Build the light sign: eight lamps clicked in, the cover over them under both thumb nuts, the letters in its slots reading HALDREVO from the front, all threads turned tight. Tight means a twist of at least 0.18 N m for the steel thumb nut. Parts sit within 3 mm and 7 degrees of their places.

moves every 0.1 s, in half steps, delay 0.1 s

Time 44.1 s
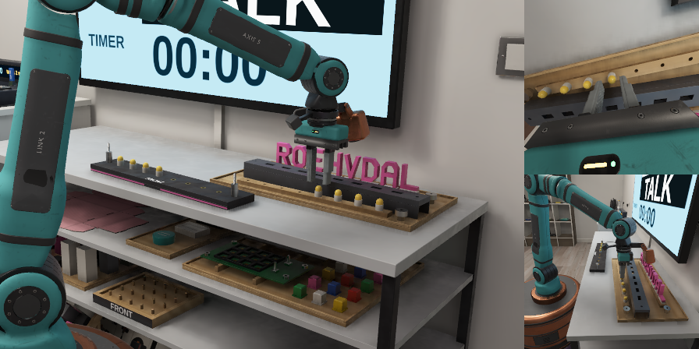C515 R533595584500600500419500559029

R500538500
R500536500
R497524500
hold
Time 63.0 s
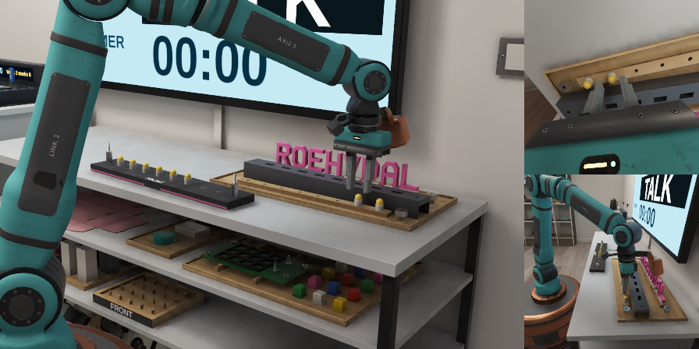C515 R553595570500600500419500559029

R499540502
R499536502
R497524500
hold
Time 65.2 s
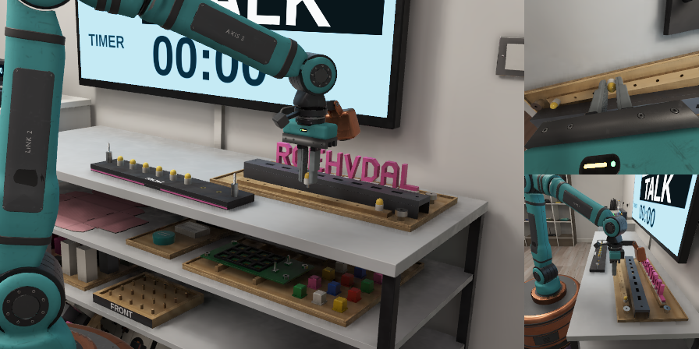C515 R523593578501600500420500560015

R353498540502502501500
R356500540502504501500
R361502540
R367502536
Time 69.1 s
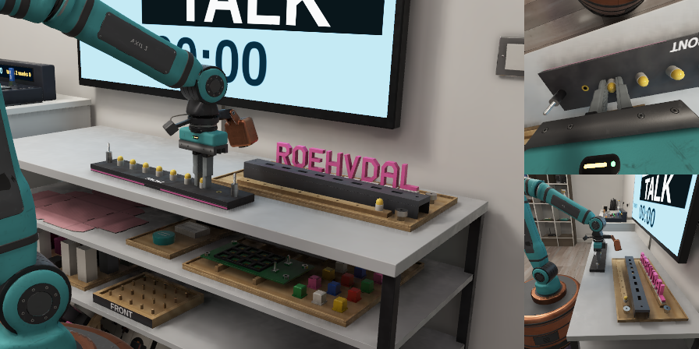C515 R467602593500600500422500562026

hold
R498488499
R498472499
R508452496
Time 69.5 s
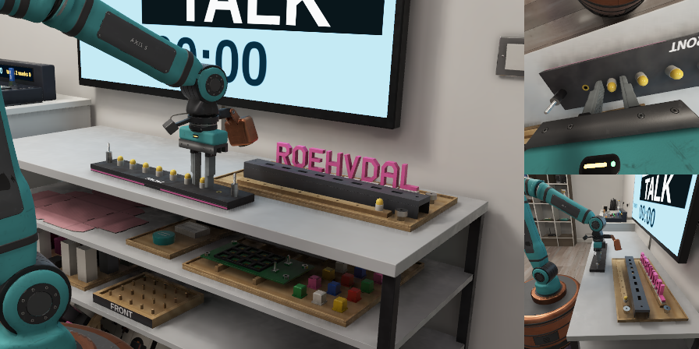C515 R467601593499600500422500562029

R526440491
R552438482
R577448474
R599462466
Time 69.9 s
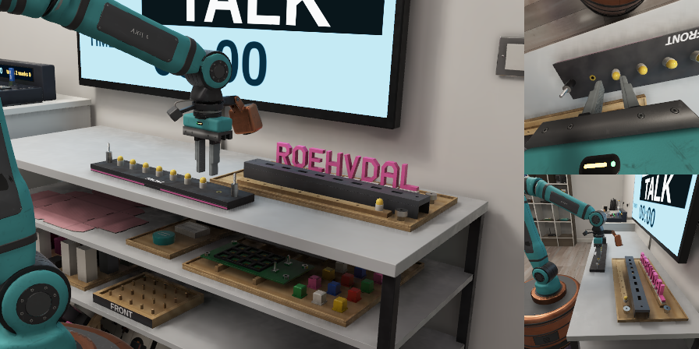C515 R472592591500600500422500562029

R612474461498498499500
R621482456
R628486454
R635490452500498497500
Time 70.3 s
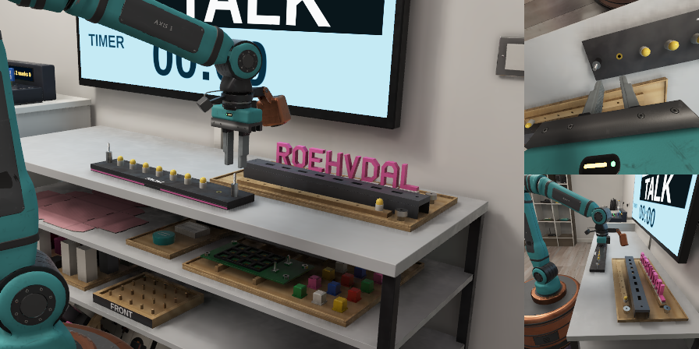C515 R488588586499600500421500562029

R641494452
R642496450
R645498450500498500500
R642500450
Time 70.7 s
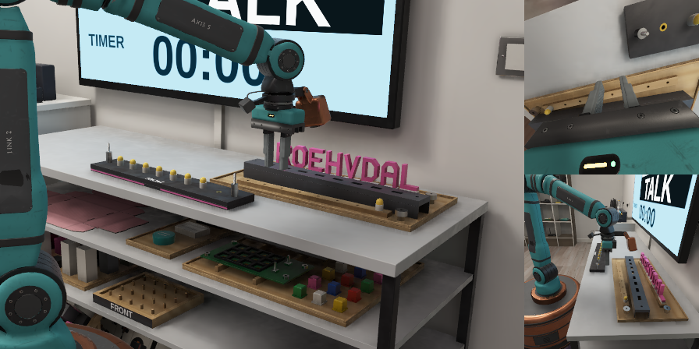C515 R515587578500600500421500561029

R640500453498496499500
R634502454
R627502456
R622504459
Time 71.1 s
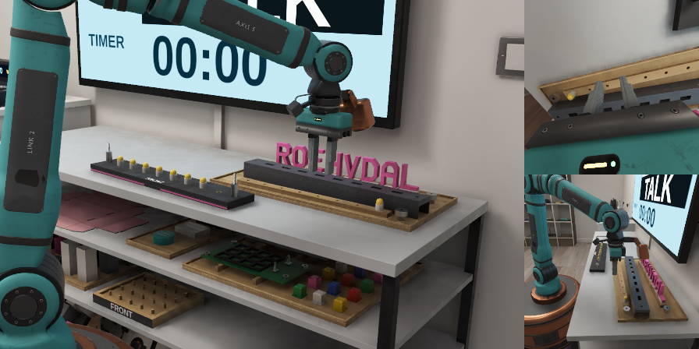C515 R535587571500600500420500560029

R615506461
R601514465500498500500
R583524471
R559532480
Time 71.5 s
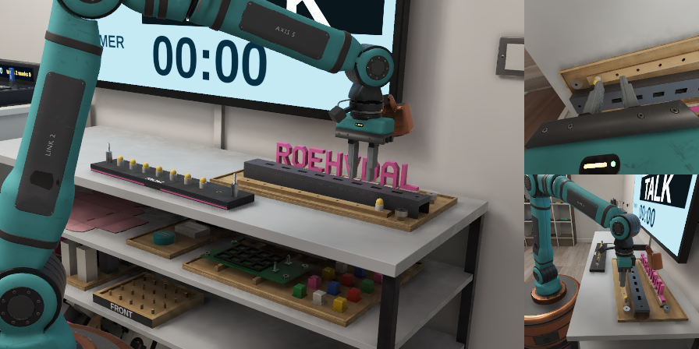C515 R555588565500600500420500559029

R533532489
R511528496
R501518498
R497510500
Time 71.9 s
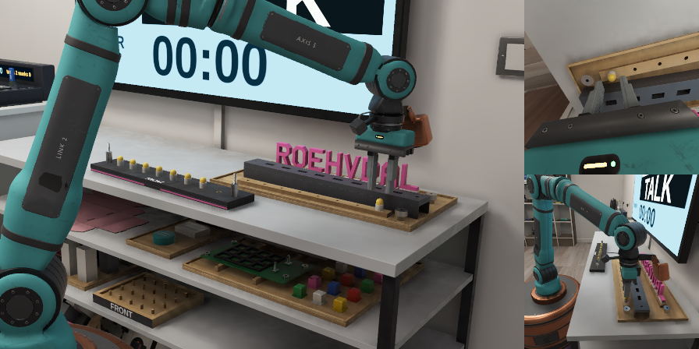C515 R563594562499600500419499559029

hold
hold
hold
R499514502
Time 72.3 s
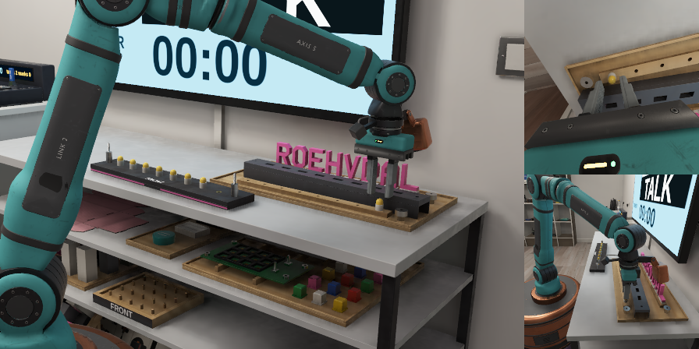C515 R563595562500600500419500559029

R499530502
R499540502
R499536502
R499522502
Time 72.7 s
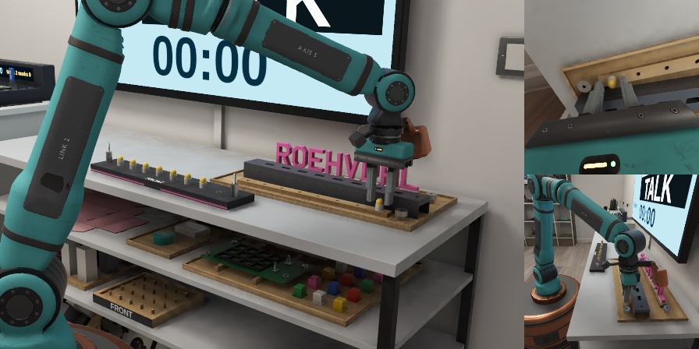C515 R563601562499600500419500559029

hold
R497502500
R497498500501500498471
hold
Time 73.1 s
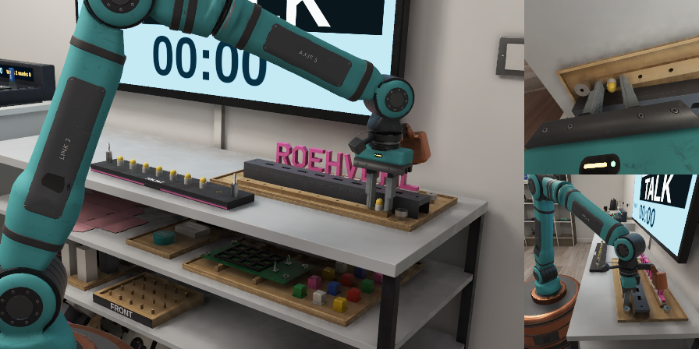C515 R563603563500600500419500559029

hold
hold
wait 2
R497480500
R496462502
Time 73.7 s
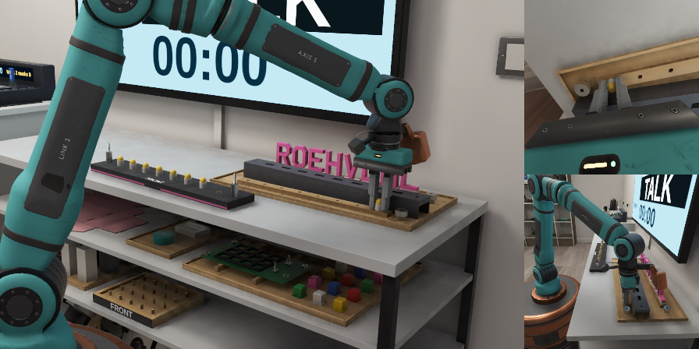C515 R563603562500600501419500559015

R487438502
R474426506
R451424514
R429432521
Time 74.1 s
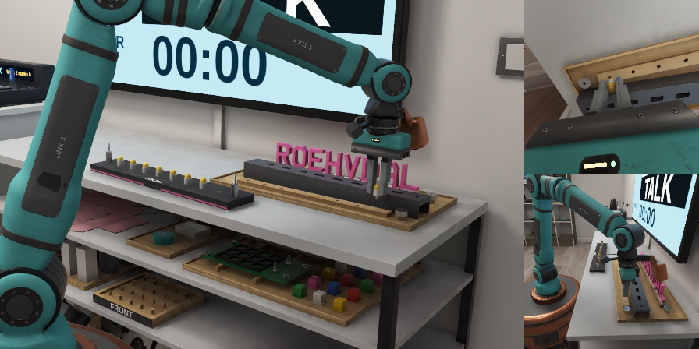C515 R561593563500600501419500559015

R407444526499502502500
R393458530
R381470532500502500500
R375478536500502500500
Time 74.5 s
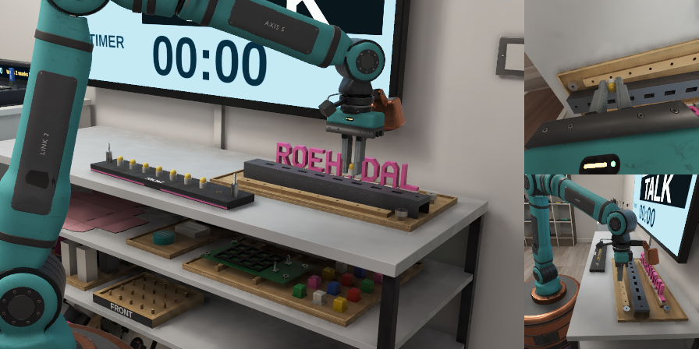C515 R546585567500600500420500559015

R370484536
R365488538500502500500
R363494538
R361496537500502500500
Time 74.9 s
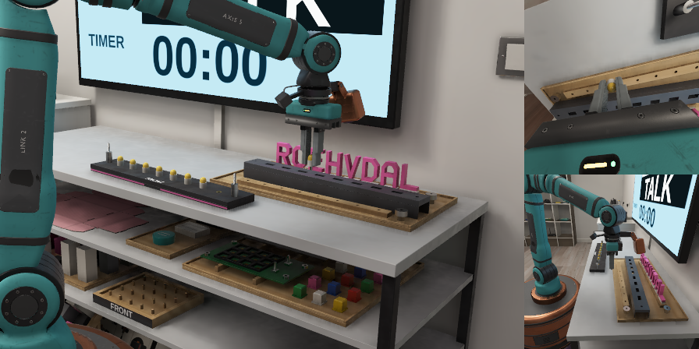C515 R524582573501600500420501560015

R364500537502502501500
R367500536
R374502534502502501500
R378502533
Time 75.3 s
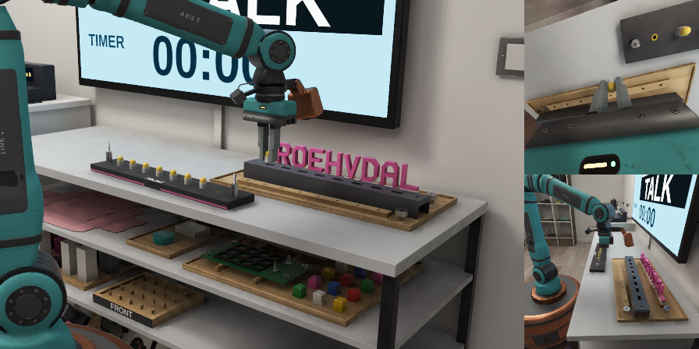C515 R499582580501600500421501561015

R385506531502502501500
R394510528
R415524522502502501500
R439538516
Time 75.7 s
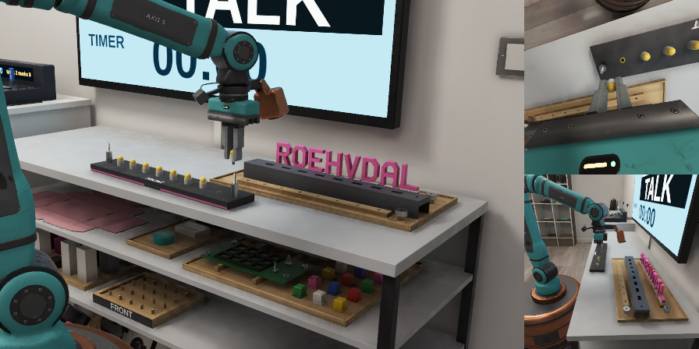C515 R483584584501600500421500562015

R464556509
R483564504
R493558502500500500500
R497544500
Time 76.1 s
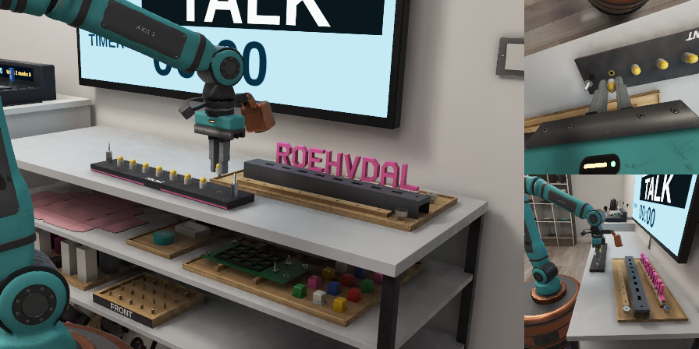C515 R477593586500600500422500562015

R498526499
R498514499
hold
R498502499
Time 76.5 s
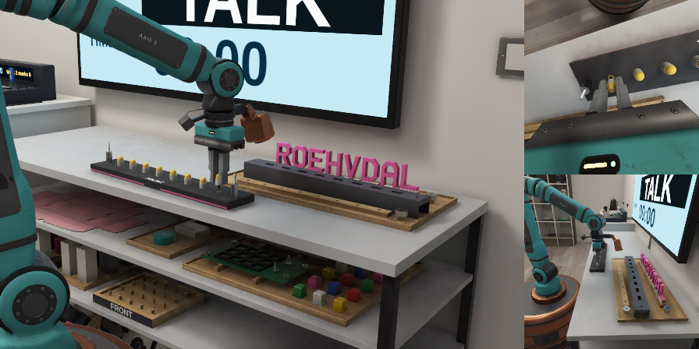C515 R477598586500600500422500562015

hold
hold
hold
R498504499
R498512496
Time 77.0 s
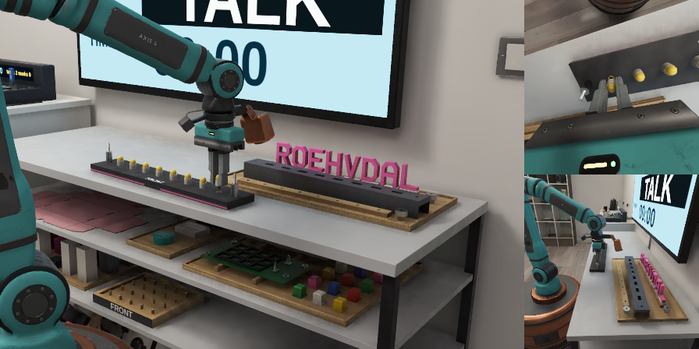C515 R477598586500600500422500562015

R498518496
R500520497
R498522499
R498526499
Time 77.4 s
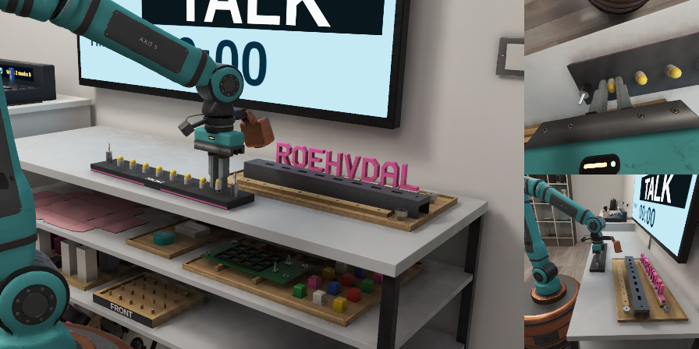C515 R477601585500600500422500562015

R498524499
hold
hold
R498504499
R498496499
R498494499
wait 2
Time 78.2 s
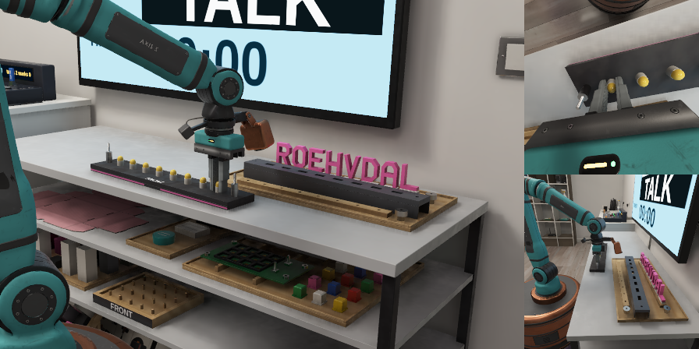C515 R477602585500600500422500562015

hold
R498494499500500500514
hold
R498494499
hold
R498488499
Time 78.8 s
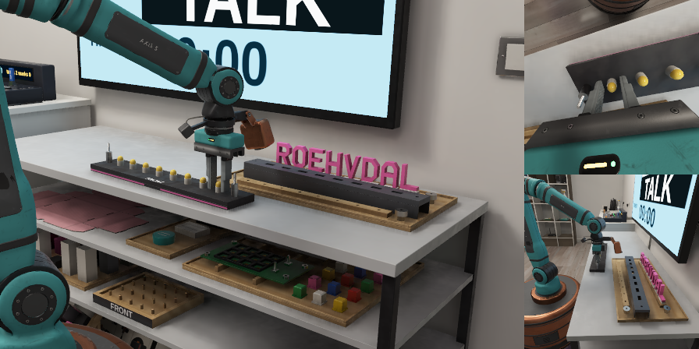C515 R477602585500600500422500562029

R498470499
R503446500500504500500
R512426502500510500500
R529418506500522500506
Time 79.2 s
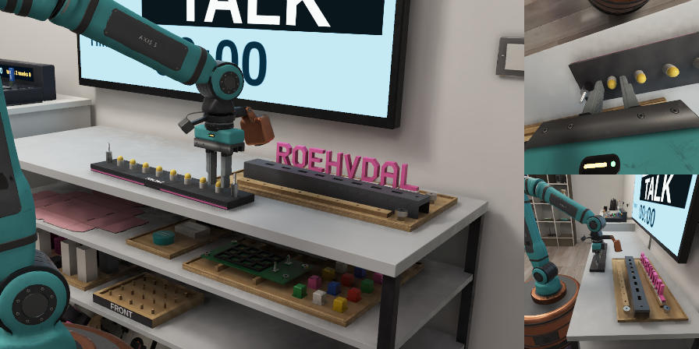C515 R477596585500600500422500563029

R552420510500538500500
R575434514500554500505
R591450517500566500500
R599466519500572500506
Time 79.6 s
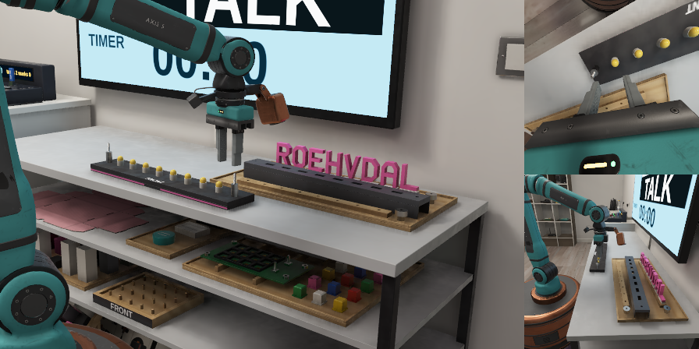C515 R484585587500600500435500576040

R601478520498574499500
R601486520498576499506
R601492520498576499500
R602496519500576500506
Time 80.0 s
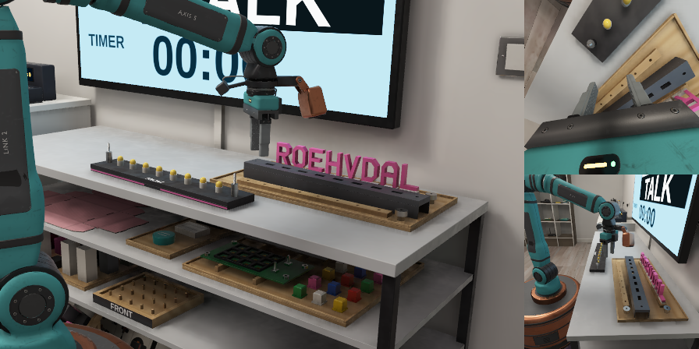C515 R501581590500600500472500596052

R602498519500574500500
R602500519500574500505
R602502522500574497500
R601506520500574497506
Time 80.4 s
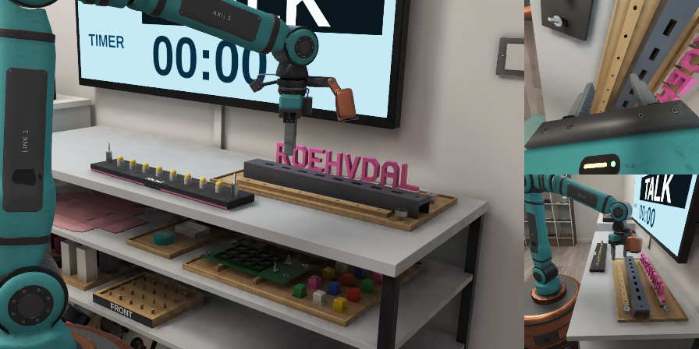C515 R518580594499600500516500599063

R599510519500574500500
R584524516500562500500
R556544511500542500500
R527554505
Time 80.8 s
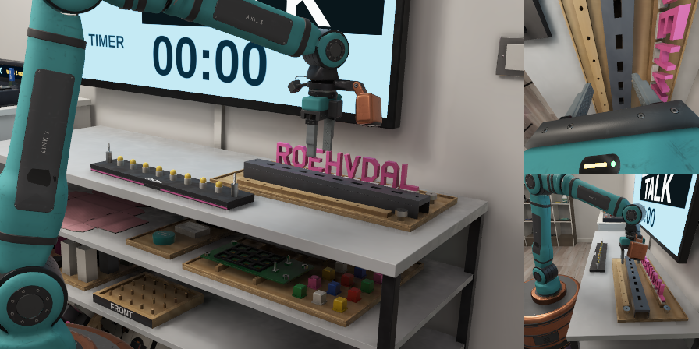C515 R535582598499600500555500584069

R510550501501508498500
R503538500
R498522499
R498510499
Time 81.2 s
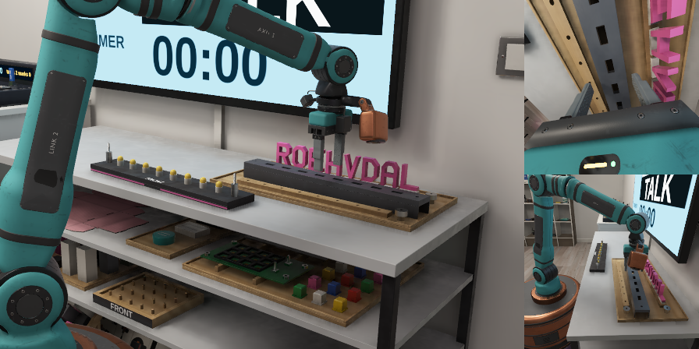C515 R539591598500600500563500578069

hold
R498500499
hold
hold
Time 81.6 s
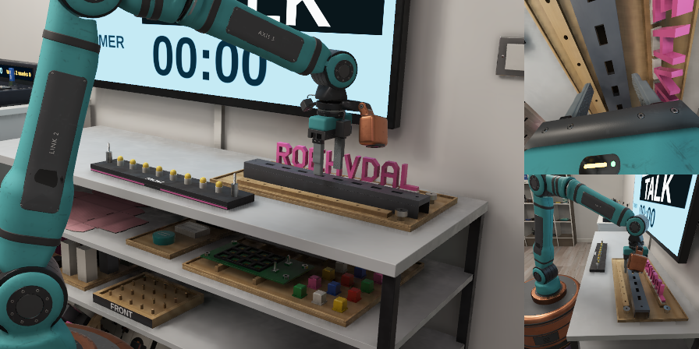C515 R539593598500600501562500578069

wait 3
R500508500
R500520500
R500534500
R500540500
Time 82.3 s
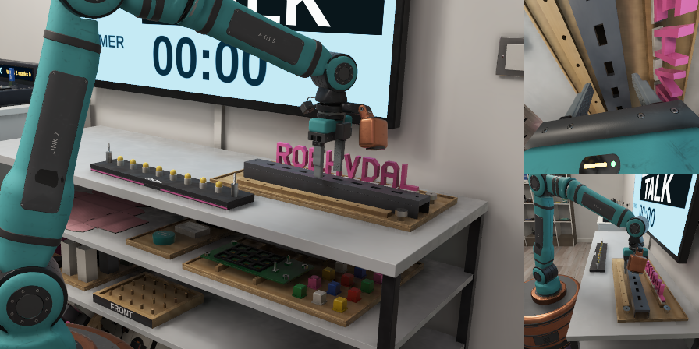C515 R539595598500600500562500578069

R501536498
R501528498
R500516500
R500508500
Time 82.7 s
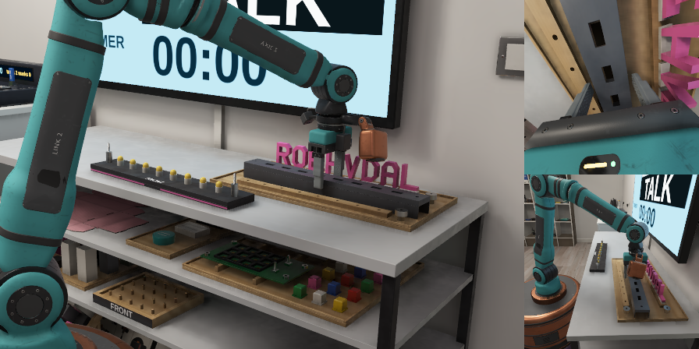C515 R539601598500600501562500578069

hold
R498498499500500500460
R498498499500500500460
R498496499500500500460
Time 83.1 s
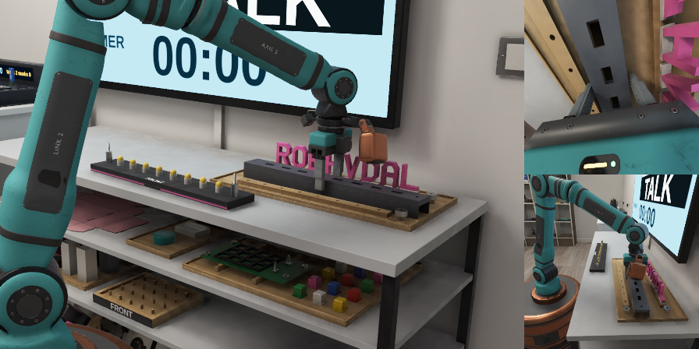C515 R539602598500600500562500578053

R498498499498500499490
R498498499498500499490
R498498499498500499490
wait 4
R497480500
R497460500
R489434501500500500500
